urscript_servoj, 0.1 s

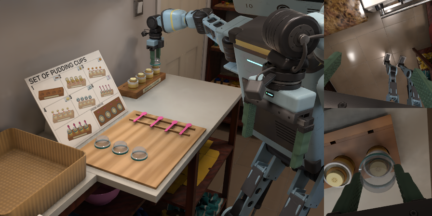R joints 88 111 -93 48 110 -79 -6, 55 -861 976, -2 0 -100, -86 -51 1, 50. L joints -15 140 40 80 129 -91 22, 507 362 1225, 0 0 -100, 0 -100 0, 110. Torso joints 463. Base. Camera 970 736 1560, -47 -77 -43, -86 51 2
servoj([1.5374, 1.9346, -1.6181, 0.8299, 1.9240, -1.3828, -0.1103]) # right
rq_move(140) # right
servoj([-0.2678, 2.4372, 0.7003, 1.3922, 2.2542, -1.5947, 0.3785]) # left
rq_move(0) # left
set_torso([0.463])
set_base([0.000, 0.000, 0.0000])

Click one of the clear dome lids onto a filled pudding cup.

servoj([1.5653, 2.0006, -1.6611, 0.9519, 1.9185, -1.2715, -0.0640]) # right
rq_move(152) # right
servoj([-0.2668, 2.4365, 0.7002, 1.3936, 2.2540, -1.5946, 0.3791]) # left
set_base([0.000, 0.000, -0.0001])
